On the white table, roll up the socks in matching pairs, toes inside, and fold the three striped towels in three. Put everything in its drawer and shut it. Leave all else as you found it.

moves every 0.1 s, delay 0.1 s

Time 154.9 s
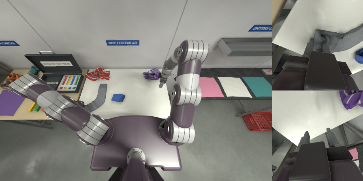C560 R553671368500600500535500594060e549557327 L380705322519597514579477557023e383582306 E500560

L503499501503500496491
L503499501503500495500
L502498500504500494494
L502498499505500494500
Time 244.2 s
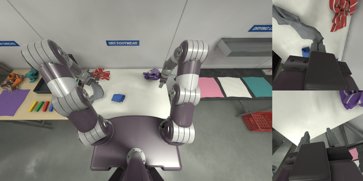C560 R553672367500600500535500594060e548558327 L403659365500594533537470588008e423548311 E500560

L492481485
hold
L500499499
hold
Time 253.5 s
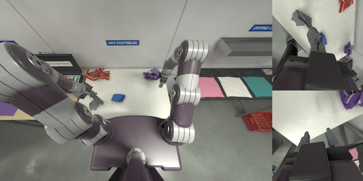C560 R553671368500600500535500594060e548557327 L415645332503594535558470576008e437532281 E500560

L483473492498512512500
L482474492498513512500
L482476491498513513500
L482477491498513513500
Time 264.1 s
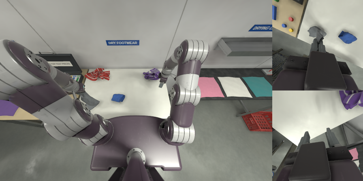C560 R553671368500600500535500594060e548557327 L398642331481595524596513525008e435532283 E500560

hold
hold
hold
hold
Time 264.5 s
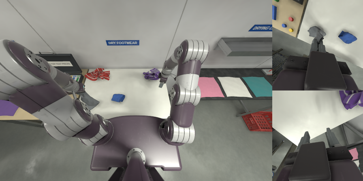C560 R553671368500600500535500594060e548557327 L398642331481595524596513525008e435532283 E500560

hold
hold
hold
hold
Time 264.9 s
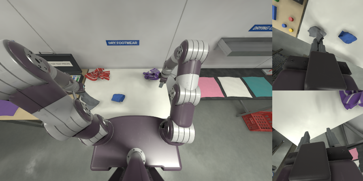C560 R553671368500600500535500594060e548557327 L398642331481595524596513525008e435532283 E500560

hold
hold
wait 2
L510502512501494497500
L518506524502487494500
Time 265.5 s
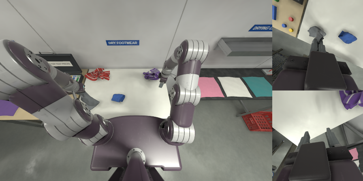C560 R553671368500600500535500594060e548557327 L400643333481595524595512528008e435533285 E500560

L522509529502484492500
L521510529502485492500
L520511527502485492500
L519512526503484492500
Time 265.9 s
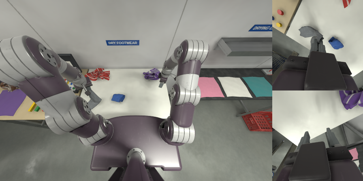C560 R553671368500600500535500594060e548557327 L408647345487597522587501549008e434536294 E500560

L517513525503484491500
L515514525503485492500
L513515525502487493500
L511517525501488495500
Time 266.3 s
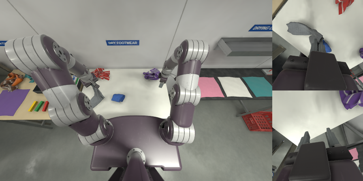C560 R553671368500600500535500594060e548557327 L414653356492597522574491566008e433541305 E500560

L510519524501489495500
L510521523501489495500
L508523522501489496500
L508524521501489496500
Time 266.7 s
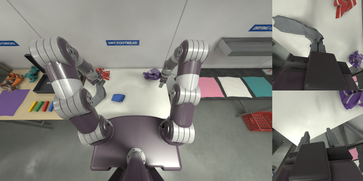C560 R553671368500600500535500594060e548557327 L418663366495598521562486578008e433549316 E500560

L507524521501489496500
L507525521501489496500
L507525520501489496500
L506524520501489496500
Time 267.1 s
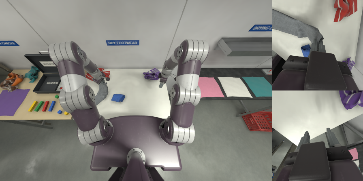C560 R553671367500600500535500594060e548557327 L421673375497598520548483586008e432559326 E500560

L506523520500491496500
L506523520500492497500
L505523519499493498500
L505523519499493498500
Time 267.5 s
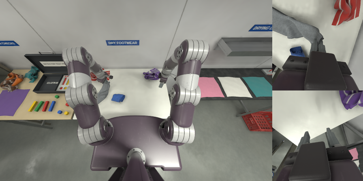C560 R553671367500600500535500594060e548557327 L423684383499598518536483592008e433570333 E500560

L505523518499494498500
L505523518499494498500
L504522518499493498500
L504523517499493498500
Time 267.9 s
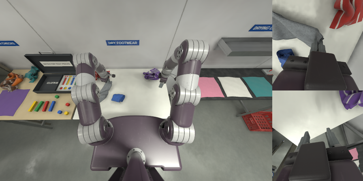C560 R553671367500600500535500594060e548557327 L425694391501599516526485595008e433583340 E500560

L504523517499494499500
L504521516499494499500
L502513510500496499500
hold
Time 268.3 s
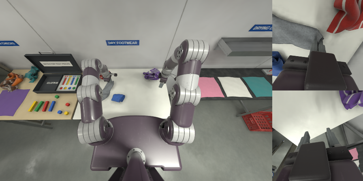C560 R553671367500600500535500594060e548557326 L426702397502599513519487597008e434594343 E500560

hold
L500499499501500500500
L500500499500500500500
L500504499496500500500
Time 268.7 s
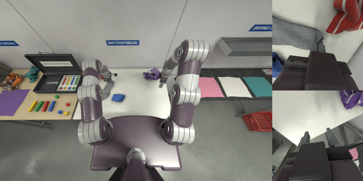C560 R553671367500600500535500594060e548557327 L426702398502599514518486597008e434595343 E500560

L500508500492500501507
L501506502492500501500
L501502503495500501515
L502500506
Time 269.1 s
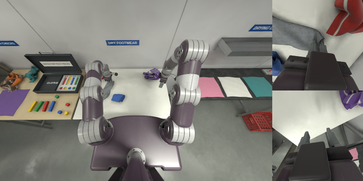C560 R553671367500600500535500594060e548557327 L426705399501600504519496598030e435602345 E500560

L502500508498500500515
L502500508498500500500
L501497505498500501505
L500481499
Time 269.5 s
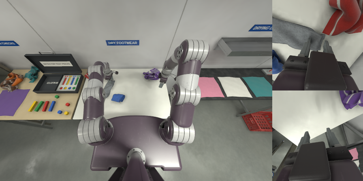C560 R553671367500600500535500594060e548557327 L427704402500600500519500598050e436607345 E500560

L499465493
L495466487501504499500
L491477481501508499500
L485486474501510499500
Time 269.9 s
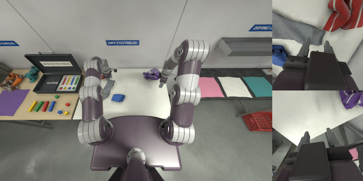C560 R552671367500600500535500594060e548557327 L425693397500600501524498597050e434592343 E500560

L479489469501511499500
L474490463501511499500
L471491459501510500500
L469493457501510500500
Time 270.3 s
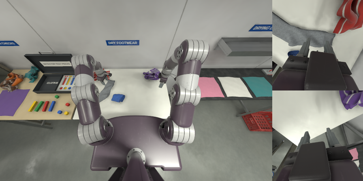C560 R553671367500600500535500594060e548557326 L415689383502600504539496592050e427580337 E500560

L468494456501511500500
L470496457501511499500
L472498459500510499500
L474500461500511500500
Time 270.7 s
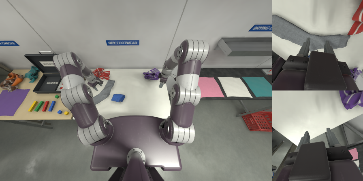C560 R553671367500600500535500594060e548557327 L402688366503600505552494585050e417572329 E500560

L476502462501512500500
L477504463501513499500
L478507463500513499500
L478509462500513500500
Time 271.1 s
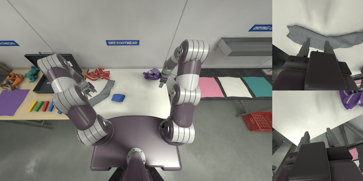C560 R553671368500600500535500594060e548557327 L392690351505600506567492574050e408571322 E500560

L478511462501513500500
L478514462501513500500
L480515465500512500500
L488509477500508500500
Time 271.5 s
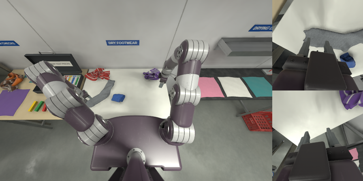C560 R553671368500600500535500594060e549557327 L382696336507600506580490560050e398575314 E500560

hold
L500499498
hold
L501501499500500500506
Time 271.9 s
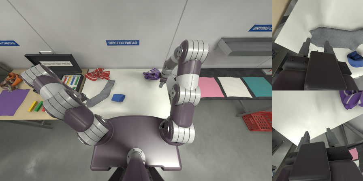C560 R553671368500600500535500594060e548557327 L381697333507600506581491557050e396575313 E500560

L501509500499500500500
L501517501
L501518501499499501500
L501513500
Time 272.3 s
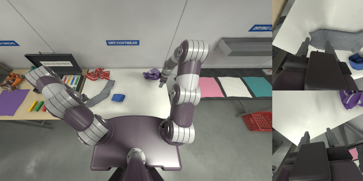C560 R553671368500600500535500594060e549557327 L381703334507600504581492558056e395581315 E500560

L501508499
L501505499
L501502499500500500497
hold
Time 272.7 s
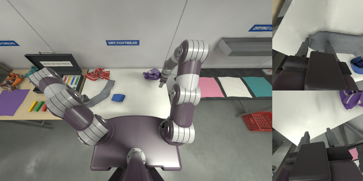C560 R553671368500600500535500594060e548557327 L381705334506600504581492558053e395583316 E500560

hold
hold
hold
L503501500501500498492
L505501502502500497490
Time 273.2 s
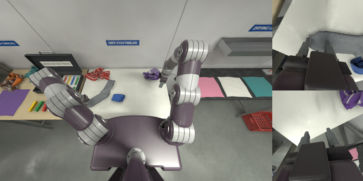C560 R553671368500600500535500594060e548557327 L381705334506600504581492558045e395583316 E500560

L506501502502500497490
L505501502502501497490
L505501502502501497491
L505501502502500497490
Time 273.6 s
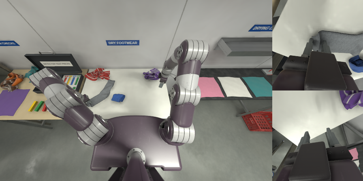C560 R553671368500600500535500594060e548557327 L383705336510599507581488557026e395583315 E500560

L505500501503500495490
L505500501504500494490
L505500501505500494491
L505500502504500494493
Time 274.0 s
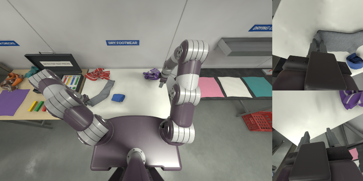C560 R553671368500600500535500594060e548557327 L384705336517598511580480557009e393584313 E500560

L504499501504500494500
L503499501504500494500
L503500501503500496500
L502500500
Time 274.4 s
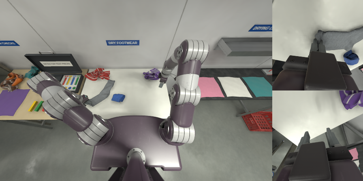C560 R553671368500600500535500594060e549557327 L386705337525595517578470555008e392586311 E500560

hold
hold
L502496500499499506500
L502492500499499513500
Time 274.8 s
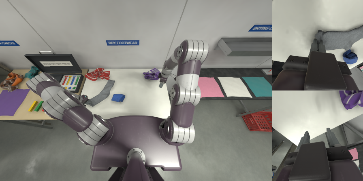C560 R553671368500600500535500594060e549557327 L386705337524596517578471556008e393585312 E500560

L501490500498499516500
L501491499497498516500
L501492499495499515500
L501493500493500514500
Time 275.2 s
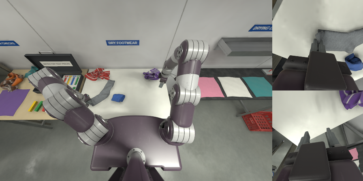C560 R553671368500600500535500594060e548557327 L386702337502599514581491558008e401578315 E500560

L501495502493500513500
L502497501493500512500
L503497498492500512500
L503497498492500513500
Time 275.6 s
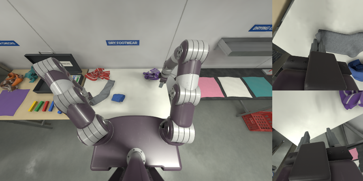C560 R553671367500600500535500594060e549557327 L386699338483599504581511558008e406575325 E500560

L503497499491499514500
L504498501490499514500
L505500503488499513500
L506501504487498512500
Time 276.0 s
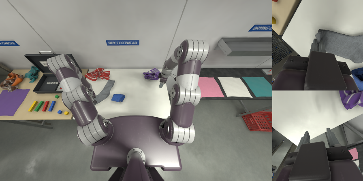C560 R553671368500600500535500594060e548557327 L387699338465593490576535555008e415578333 E500560

L507501504488498512500
L507500504488498512500
L507500503488498512500
L507501503489499512500
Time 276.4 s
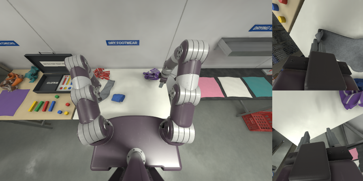C560 R553671367500600500535500594060e548557327 L389699340450582472566556549007e426586340 E500560

L506502503491500512500
L505502503492500512500
L505503503492501513500
L505504503491501513500
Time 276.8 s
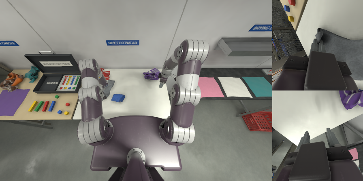C560 R553671367500600500535500594060e548557327 L392700342438568461555573540007e434597344 E500560

L504504502492500511500
L502502501496500507500
hold
L500499499
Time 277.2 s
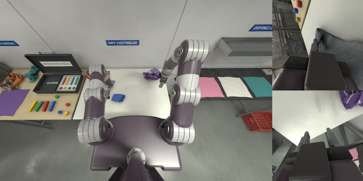C560 R553671367500600500535500594060e548557326 L393702343429555456545583533007e438605346 E500560

hold
hold
hold
L499498498500500500505
L498497497500500500517
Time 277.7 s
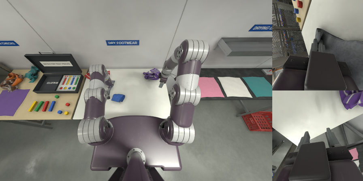C560 R553671367500600500535500594060e548557327 L393701343429555456545583533007e438604346 E500560

L498496498
L500497499500500499504
L507492504501500498500
L514489508502500497503
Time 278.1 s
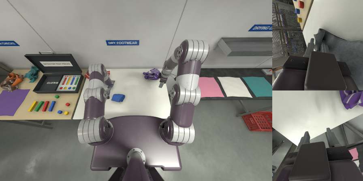C560 R553671368500600500535500594060e548557327 L393699343429556456545583533026e438602346 E500560

L518486510503500496500
L516486509504500495503
L509489505506500492500
L501492500509499488504
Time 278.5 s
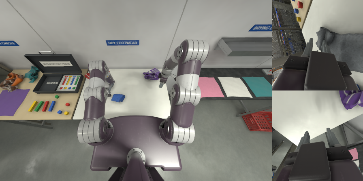C560 R552671367500600500535500594060e548557327 L400694347433562460550578537032e441593345 E500560

L495494496510499486500
L493494495510500485503
L492495495511500485500
L493495495511500485503
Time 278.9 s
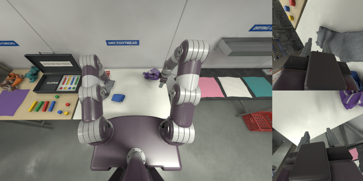C560 R553671367500600500535500594060e548557327 L398692346447580470564560547039e432580340 E500560

L493496495510500486500
L494497495510499486504
L495499495511500487500
L496499496512500488503
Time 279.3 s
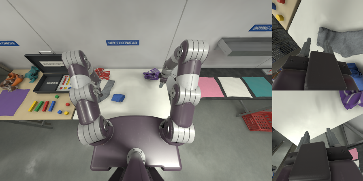C560 R553671367500600500535500594060e548557327 L395691344465592483574538555046e422572333 E500560

L497500496512500488500
L498501497512500489504
L498502497512500489500
L498502497511500490503
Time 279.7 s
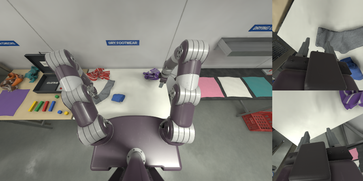C560 R553671367500600500535500594060e548557327 L394692344481598500579515559053e413568326 E500560

L498501499509500491500
Re500501502 L500502497508500493500e490504484
Re500500502 L500502496507500494500e495507480
Re499500502 L501503495506500493504e498509477
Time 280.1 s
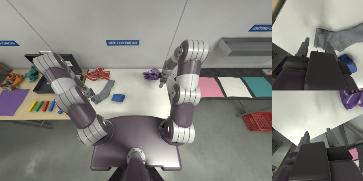C560 R553672367500600500535500594060e549557327 L393693343493599513580498560056e408570320 E500560

Re499500501 L502505494507500491500e497513475
Re499501501 L502506495510500490500e494515474
L501504497508501493500e494511484
Le497504495
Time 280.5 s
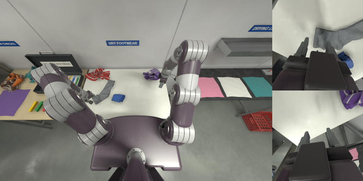C560 R553672368500600500535500594060e548558327 L392696343505597525579481559060e406575310 E500560

hold
hold
hold
L501499498
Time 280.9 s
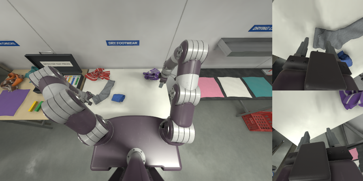C560 R553672368500600500535500594060e548557327 L392696342506596526579480558060e406575310 E500560

L502499498
hold
hold
hold
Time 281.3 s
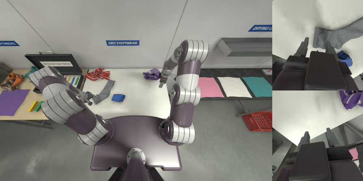C560 R553672368500600500535500594060e548557327 L393696342506596526579480558060e406575310 E500560

L501506499500500497479
L501512500500500494477
L501515500501500495500
L501514500
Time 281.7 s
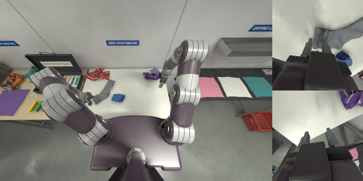C560 R553672368500600500535500594060e549557327 L393700343512596526578475558037e403579311 E500560

L502513499
L502510499
L502506499
L501502500500500500497
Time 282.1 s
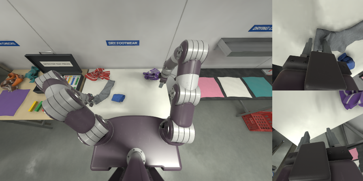C560 R553672368500600500535500594060e548557327 L393704343512596526578475558037e402584312 E500560

L501501499500500500497
hold
hold
hold
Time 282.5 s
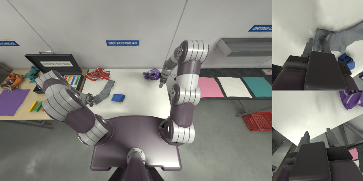C560 R553672368500600500535500594060e548558327 L393704343512596526578475558034e402584312 E500560

L502501500502500497494
L503501501504500494488
L503500502505500493500
L503500501505500494492
